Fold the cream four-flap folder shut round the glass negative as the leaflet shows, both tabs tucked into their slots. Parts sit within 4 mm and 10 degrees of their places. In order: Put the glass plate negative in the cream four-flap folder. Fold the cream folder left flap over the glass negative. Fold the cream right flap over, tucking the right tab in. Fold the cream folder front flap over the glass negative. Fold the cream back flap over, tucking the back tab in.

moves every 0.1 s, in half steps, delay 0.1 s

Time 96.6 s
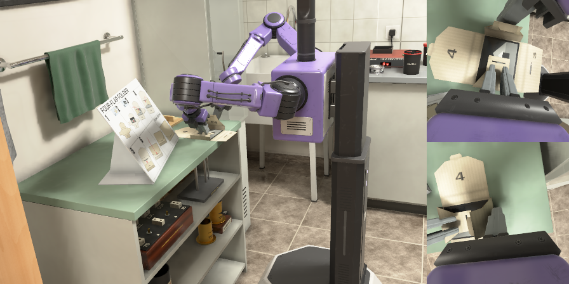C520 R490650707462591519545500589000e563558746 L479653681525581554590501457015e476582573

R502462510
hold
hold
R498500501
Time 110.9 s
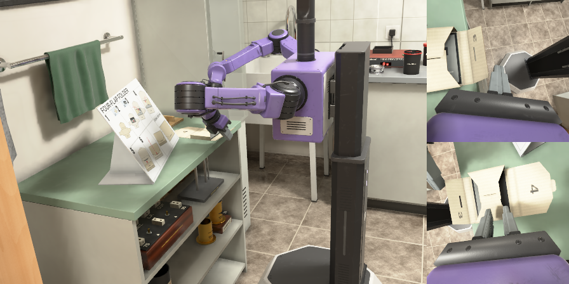C520 R484648698479588458411500545025e568577758 L505654662543579544571500430000e478584559

hold
R500498500500500500496
hold
R502498499500500500496
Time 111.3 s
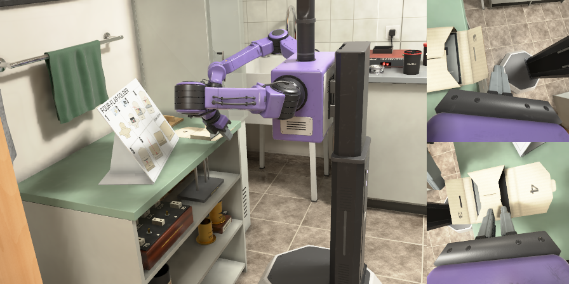C520 R484648698479588458411500545017e568577758 L505654662543579544571500430000e478584559

R502500499
R500500500500500500497
hold
R500500500500500500497
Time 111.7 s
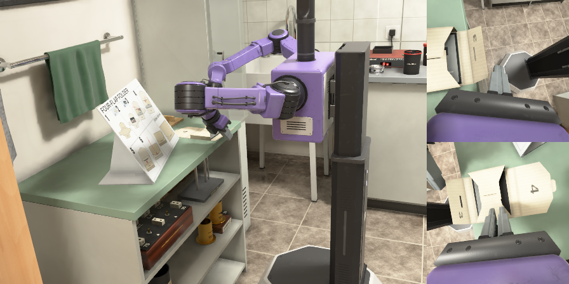C520 R484648698479588458411500545009e568577758 L505654662543579544571500430000e478584559

hold
R502504499500500500495 L503504507500492500500
R502514499 L509512524500478500500
R502522499 L518518542498462501500e495472538
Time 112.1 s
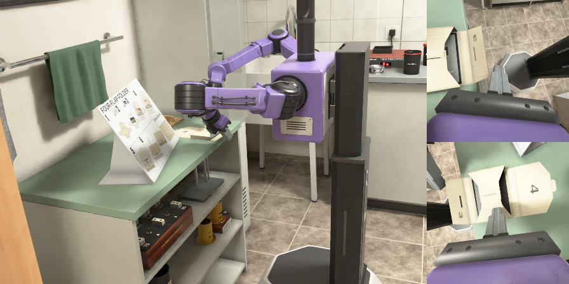C520 R484648698479588458411500545000e568578758 L505655663542579545573500431000e478583560

R500522500 L523522553500452500500e496456557
R500516500 L519520550500454500500
R500510500 L509512535
L498502518
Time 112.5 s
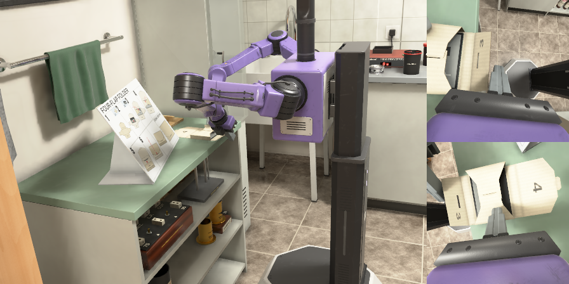C520 R484652698479588458411500545000e567579758 L508658671529579553588500452000e477576569

L490498508
L489494504
L488490507
L486486508
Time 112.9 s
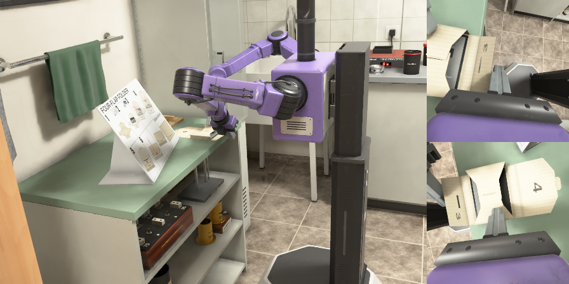C520 R484652698478588458411499545000e567579758 L507658673528579555589500455000e477576569

L482484509
L482486509
L479490512
L475496514
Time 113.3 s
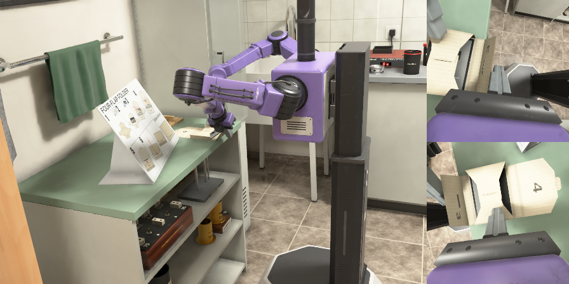C520 R484652698478588458411499545000e567579758 L504655674528579555589500455000e477577569

L472502515
L473504513
L480504510
L488502507
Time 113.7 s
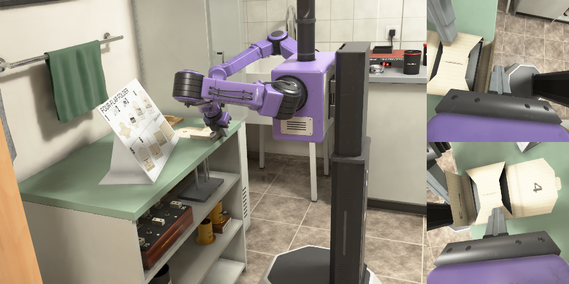C520 R484652698478588458411499545000e567579758 L500655676528579555589500455000e476579570

L493500505
L494496502
L494492502
L494490502
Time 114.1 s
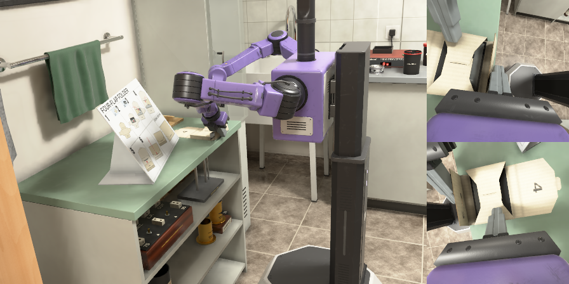C520 R484652698478588458411499545000e567579758 L499655677528579555589500455000e476579570

L495488504
L495486504
L493486505
L489488504
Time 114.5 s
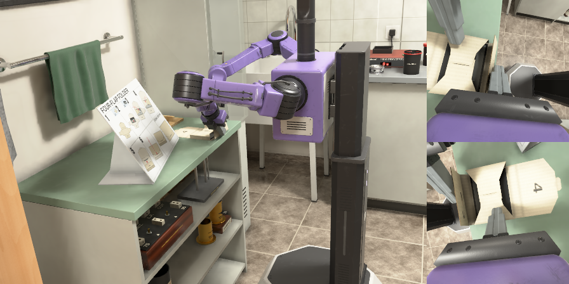C520 R484652698478588458411499545000e567579758 L498653677528579555589500455000e477578570

L486492508
L484496508
L481498512
L481502512
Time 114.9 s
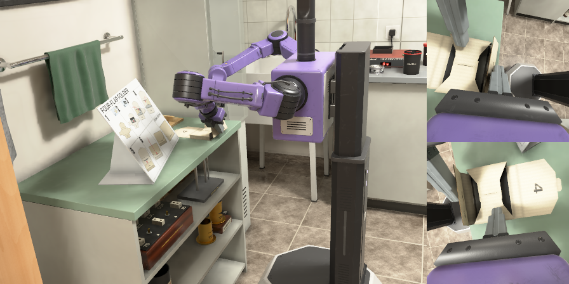C520 R484652698478588458411499545000e567579758 L496651678528579554589500454000e476579570

hold
L499502496500502500500
L514498475500508500500
L520492452500522500500
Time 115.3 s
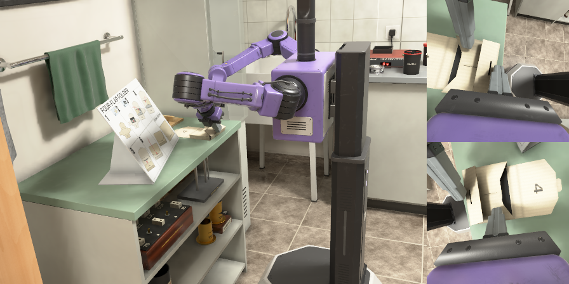C520 R484652698478588458411499545000e567579758 L495651679528579554589500454000e476579569

R502504499501500497500 L508486433500546500500
L498482432500556500500
L493486453499544498500
L498492477
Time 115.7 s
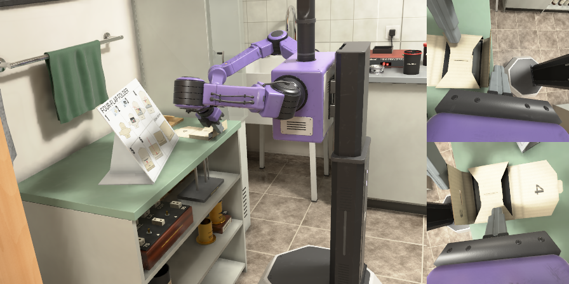C520 R484652698479588458411500545000e567579758 L496648668540579546575500434000e477582562

L502498493499508498500
L502500499
hold
hold
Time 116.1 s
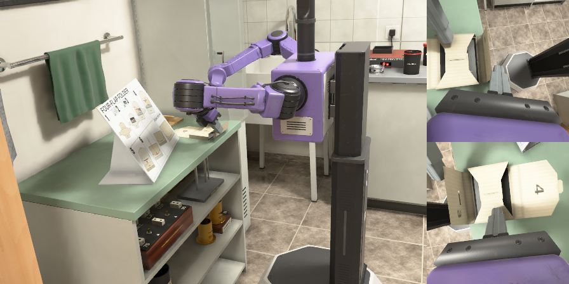C520 R484652698479588458411500545000e567579758 L496648667544579544571500430000e477583562

hold
L494504500500506500500
L487508499500510500500
L480508503
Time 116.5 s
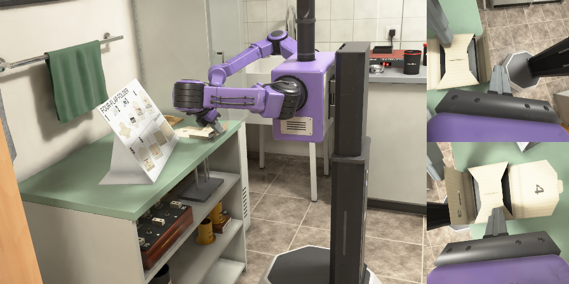C520 R484652698479588458411500545000e567579758 L495648667545579543569500428000e477583563

L478504509
L479500512
L479498512
L479498512
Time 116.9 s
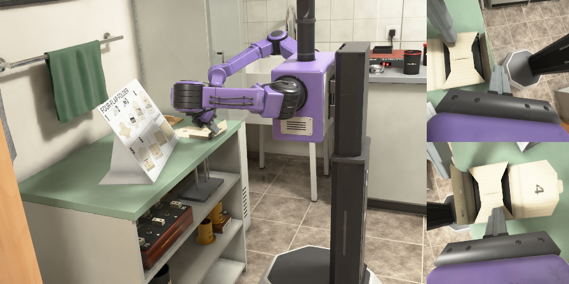C520 R484652698479588458411500545000e567579758 L491649668546579542568500426000e476584565

L479500512
L479502512
L477504513
L477508513501500502500
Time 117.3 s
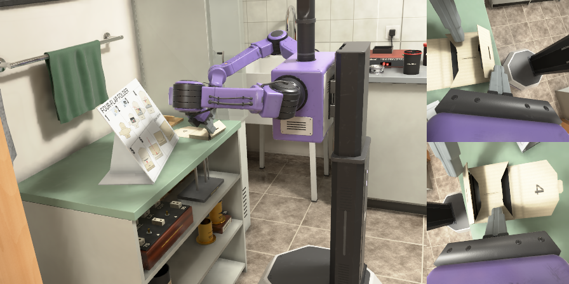C520 R484652698479588458411500545000e567579758 L488649670546579542568500426000e476585567

L478510510
L484510508
L486510508
L491510505
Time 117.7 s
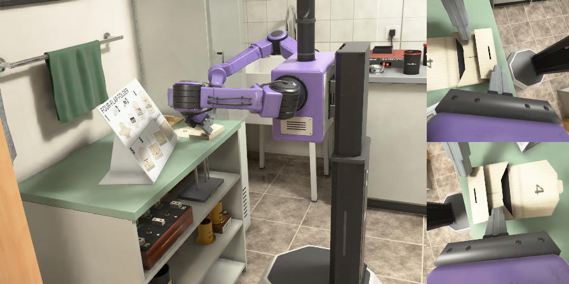C520 R484652698479588458411500545000e567579758 L485650672545579542568500426000e475586569

R500502500499502498500 L494510502
R488488502500512496500 L496512501
R472474506503528490540 L498514501
R449476511506552483540
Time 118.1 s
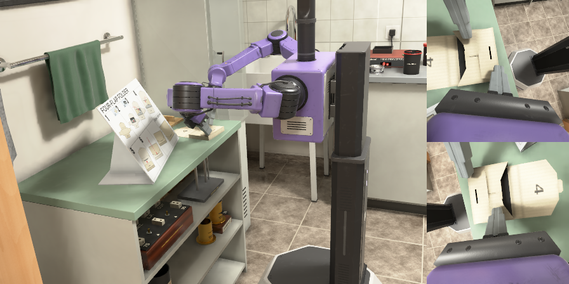C520 R483650699478589460414502551016e566577757 L484651672545579542568500426000e475586570

R427490517508572476533 L498514501
R416504522508586471500
R412508523510592470500
R413510525510592470500e417474423
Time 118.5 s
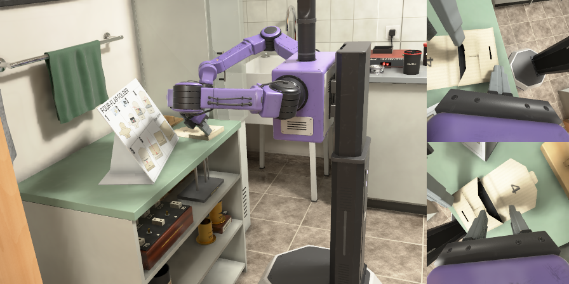C520 R470649702478594475447510584049e555572749 L484651672545578542568500426000e475586570

R414510522511592472500
R415510524511592472500
R416508522510592470500
R418508521510592470500
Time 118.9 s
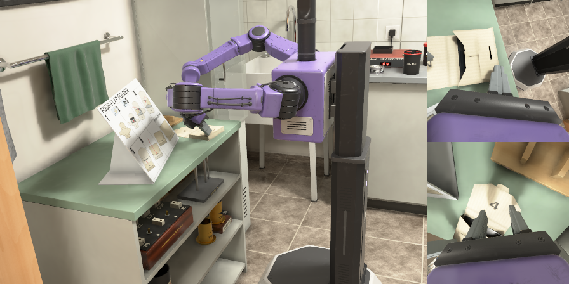C520 R454651706488599492508509599049e540571734 L484651672545578542568500426000e475586570

R422510519511588472500
R437522514508570477500
R454532509507550484500
R474530504503528492500
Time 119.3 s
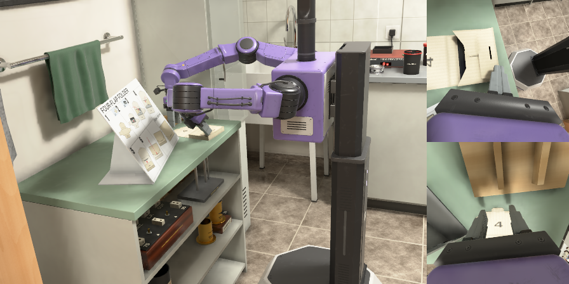C520 R444654708499600500546501589049e527582716 L484651672545578542568500426000e475586570

R488520502
hold
hold
hold
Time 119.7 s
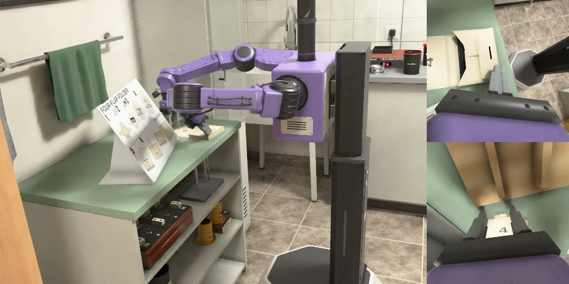C520 R443655708500600500549500587049e526586713 L484651672545578542568501426000e475586570

hold
hold
R496502501
R494504502
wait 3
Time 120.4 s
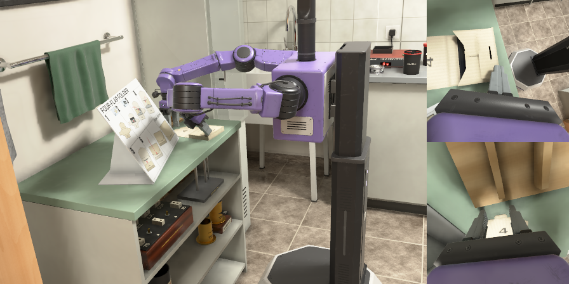C520 R443656709500600500549500587049e525586712 L484651672545578542568501426000e475586570

hold
R501504504503502501496
R505508507503504503500
R505510507501504504496
R503510503501502502496
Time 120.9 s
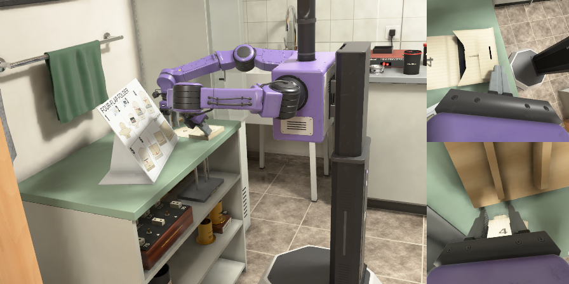C520 R444657709498600502550500586043e526584715 L484651672545578542568501426000e475586570

R502508499501500502495
R500508500
R500506500
R502506499
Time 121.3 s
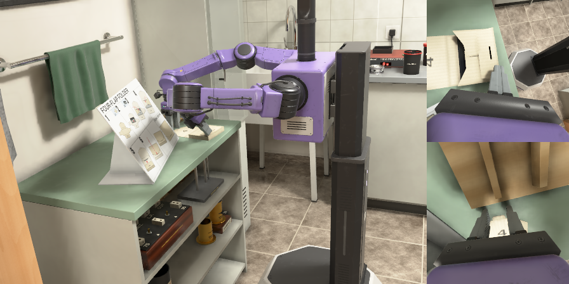C520 R444657709497600502551500586038e527584716 L484651672545578542568501426000e475586570

hold
R501504497
R499504498
hold
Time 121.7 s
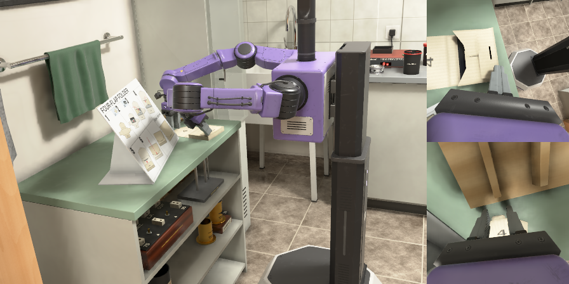C520 R445658709497600502551500586038e527583716 L484651672545578542568501426000e475586570

hold
R500504500499500498496
hold
R498504501499500498496
hold
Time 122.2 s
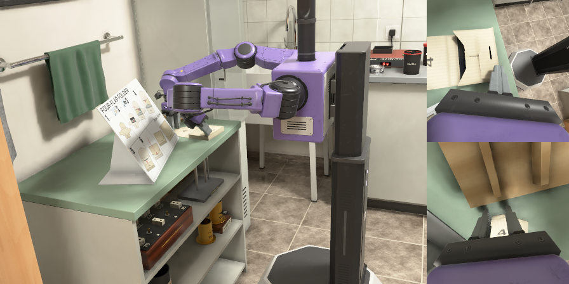C520 R445658709498600502551500586030e527583716 L484651672545578542568501426000e475586570

R498504501500500500496
hold
R498502501500500500496
R498500501
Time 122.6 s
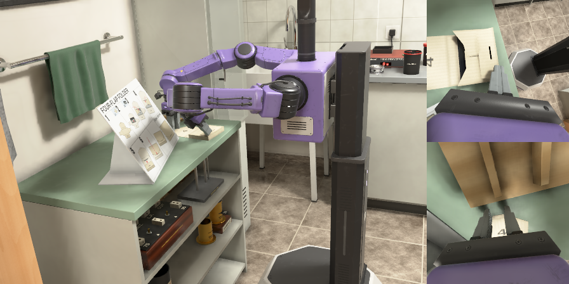C520 R445658709497600502551500586029e527583716 L484651672545578542568501426000e475586570

R498496501
R500490500
R500486500
R502482499
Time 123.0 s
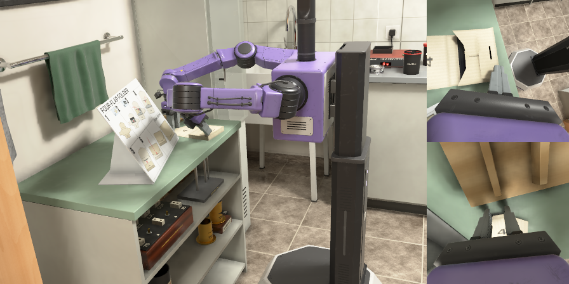C520 R445656709497600502551500586029e527582716 L484651672545578542568501426000e475586570

R502478499501500502500
R504474499501500504500
R506472498505500509500
R507472495508500514500
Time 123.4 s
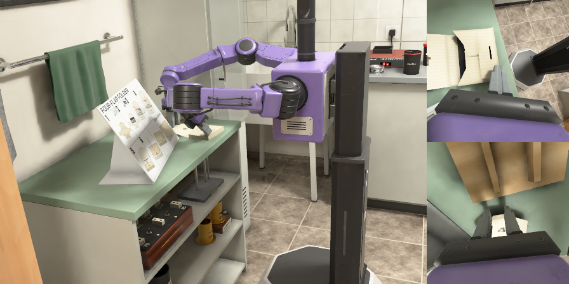C520 R446651708494600504551500586029e529578718 L484651672545578542568500426000e475586570

R509474495512500519500
R509476495513500523500
R509480495513500523500
R509484495512498521500
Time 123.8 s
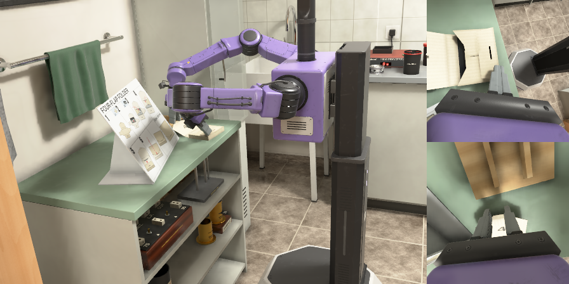C520 R447647708481598511551500586029e534569722 L484651672545578542568500426000e475586570

R507490495509498514500e518466502
R505496496505498507500e509478496
R500508500
R493520503499500496500
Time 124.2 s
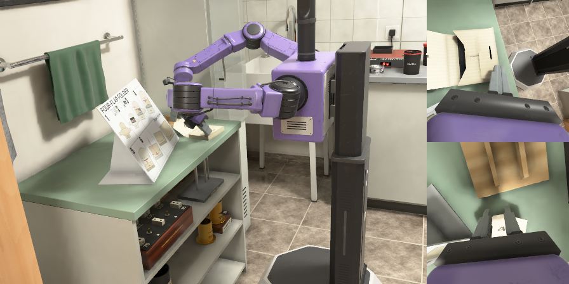C520 R448646707474595515551500586029e537564723 L484651672545578542568501426000e475586570

R488532507498500494500
R486538508497500493500
R488538507
R490534506
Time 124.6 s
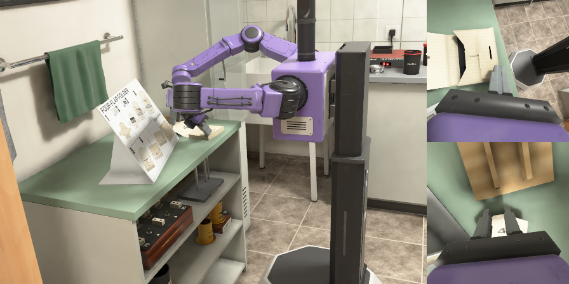C520 R446651708477596514551500586029e534569722 L484651672545578542568500426000e475586570

R493526503
hold
R496506501500500500517
hold
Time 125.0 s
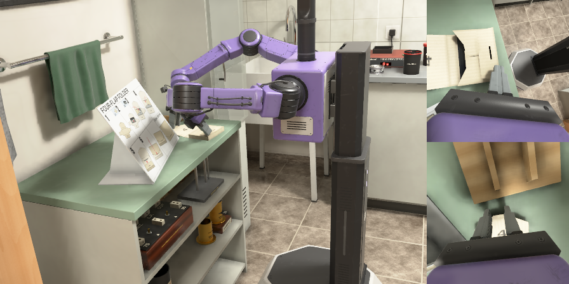C520 R445654709477596514551500586041e533571722 L484651672545579542568500427000e475586570

hold
hold
R493504505
R486508509
R481510512
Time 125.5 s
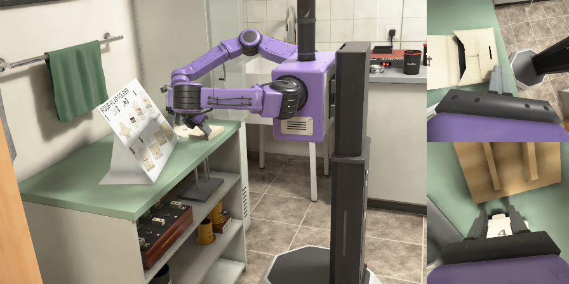C520 R445654709477596514551500586046e532572722 L484651672545579542568501426000e475586570

R482508509501500502500
R486506508
hold
hold
